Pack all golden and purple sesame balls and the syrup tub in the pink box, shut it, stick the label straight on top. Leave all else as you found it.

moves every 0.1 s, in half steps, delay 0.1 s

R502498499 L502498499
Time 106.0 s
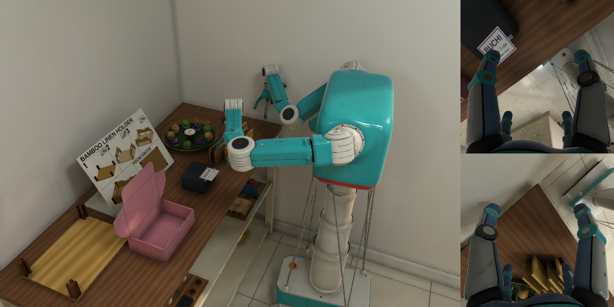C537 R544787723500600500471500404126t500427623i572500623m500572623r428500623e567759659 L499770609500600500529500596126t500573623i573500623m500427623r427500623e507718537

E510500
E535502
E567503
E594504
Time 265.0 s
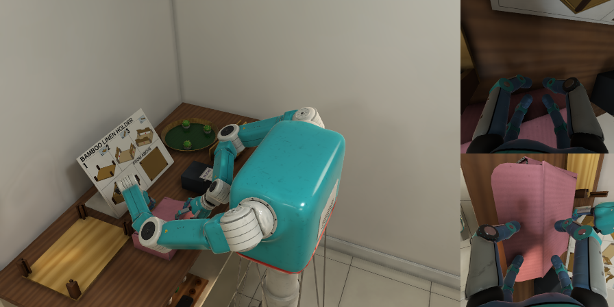C537 R456788530436574518478459588070t500459623i542500623m500542623r458500623e498742593 L410802556509593536464470588027t500520623i520500623m500480623r480500623e442748474

R505510498516500537500e509532476
R505510498516500537500e519548478
R506510499516500537500e526556480
R504510500517500534500e529554482
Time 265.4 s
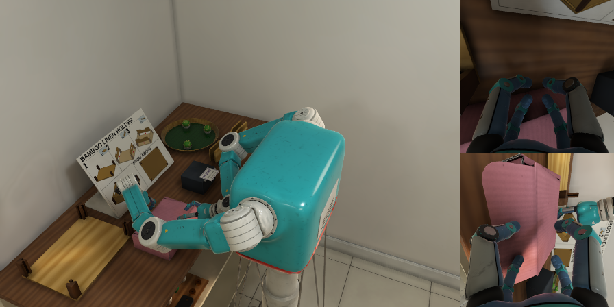C537 R457789529419552526491444583070t500459623i542500623m500542623r459500623e500748588 L410802556509593536464470588027t500520623i520500623m500480623r480500623e442748474

R504510498516500530500r499500500e528546483
R504508498513500529500e524538485
R502504499511500524500e517528490
R500502500507500516500r498500500
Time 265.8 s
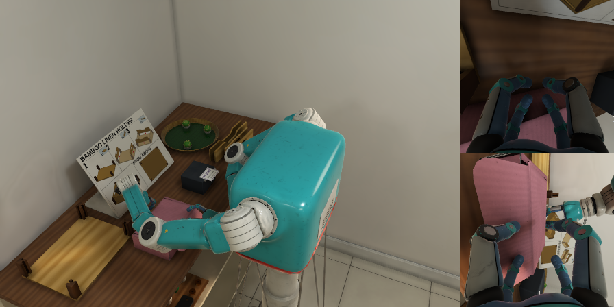C537 R457791529410530530504435576070t500459623i542500623m500542623r460500623e505758584 L410802556509593536464470588026t500520623i520500623m500480623r480500623e442748474

hold
R500500500
Rr497500500
hold
hold
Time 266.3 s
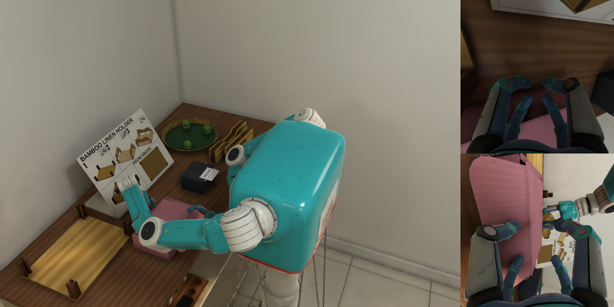C537 R457791529408525531508434575070t500459623i542500623m500542623r460500623e506760583 L410802556509593536464470588026t500520623i520500623m500480623r480500623e441748474

R502508499e513514501
R505518498r497500501e520524500
R506522499r497500501e521524497
R504524498e519522498
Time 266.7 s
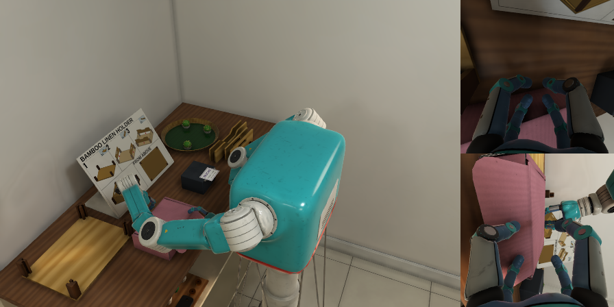C537 R458794529408525531508434575070t500459623i542500623m500542623r461500622e509762583 L410802556509593536464470588026t500520623i520500623m500480623r480500623e442748474

R498524501r494500501e520520500
R496524502r492500501e518520501
Rr489500502e512512501
Rt500499500r486500503
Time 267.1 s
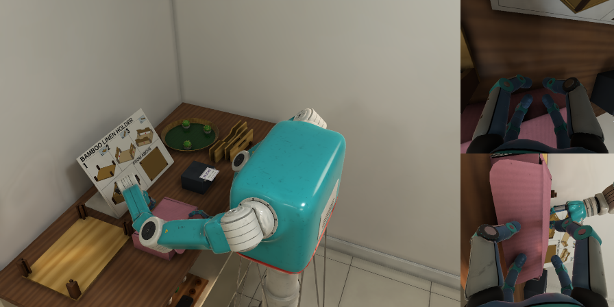C537 R458798529408525531508434575069t500460623i542500623m500542623r466500621e512766582 L410802555509593536464470588026t500520623i520500623m500481623r480500623e442748474

Rr484500503 Lm500499501
Rr482500503
Rt500498501r480500503
R492502506r478500503
R488498508r477500502e507506506
R486494508r476500502e512508508
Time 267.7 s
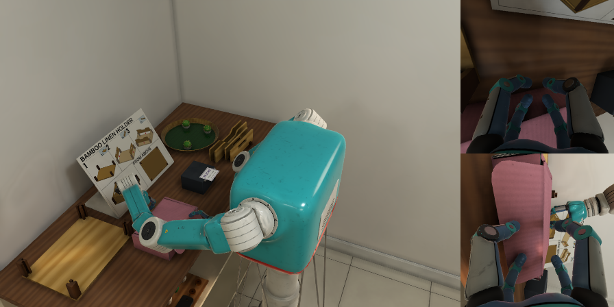C537 R458798528408525531508434575070t500458623i542500623m500542623r466500622e513767582 L410802555509593536464470588026t500520623i520500623m500481624r480500623e442748474

R489492509t500501500e510508509
R489492509r483500500e508506507 Lm500497500
R488490508e508506507 Lm500496500
R488488508r492500499e510506507 Lm500495501
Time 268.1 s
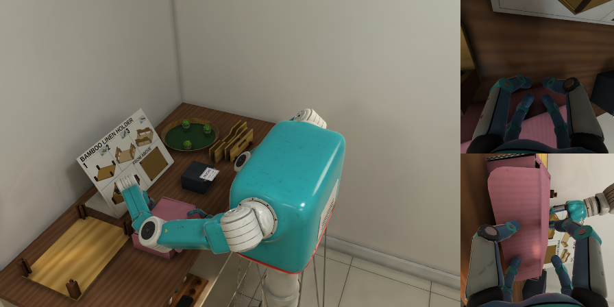C537 R456796529409526531507434575070t500458624i542500623m500542623r450500624e515769583 L410802555509593536464470588023t500520623i520500623m500483623r480500623e441748474

R490490507r498500500e508506507 Lm500494501
R494492505r502500500e504502505 Lm500493502
Rr506500500
Rr509500500 Lm500493502
